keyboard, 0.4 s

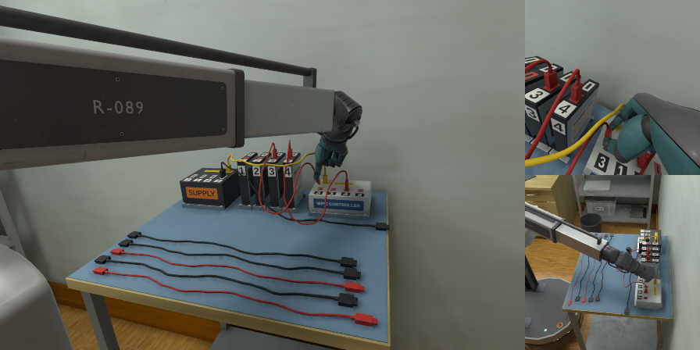R 127 280 821, -32 94 12, 36 0 93, 0, tips 14 36 122, 16 63 122, 7 32 71, -8 29 64, -17 31 57. Base. Camera 386, -3 31 95, 100 9 0

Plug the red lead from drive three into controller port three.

> d1 f1 s1
